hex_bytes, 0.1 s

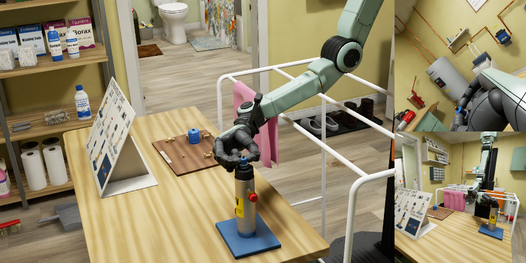R 70 597 1082, 31 19 -93, -95 -5 -32, 3, tips 23 39 130, 24 69 132, 8 54 75, -14 52 66. Camera 830, -3 42 91, 100 8 0

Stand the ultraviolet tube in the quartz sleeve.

8008008008008008009FE7C96E78587DE95383980080081C8007F3829
